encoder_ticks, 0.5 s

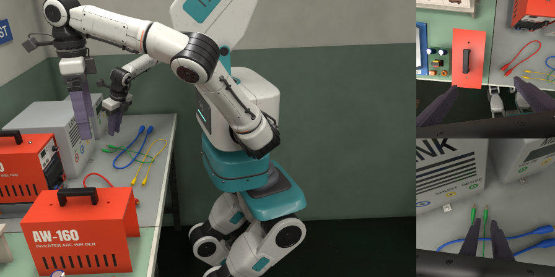R joints 127 65 -123 119 -96 84 92, 449 -363 869, 24 -22 -95, -67 -74 0, 23. L joints 147 16 -130 59 -36 105 -149, 478 175 1146, 0 0 -100, 0 -100 0, 128. Torso joints 239. Base. Camera 372 995 1484, -21 -86 -46, -97 25 -4
3491,2792,645,3397,956,3007,3100,23,3720,2226,565,2719,1643,3244,348,128,239,0,0,2048

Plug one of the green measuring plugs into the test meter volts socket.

3402,2800,642,3375,886,2944,3086,23,3720,2225,565,2718,1643,3245,348,128,239,0,0,2048
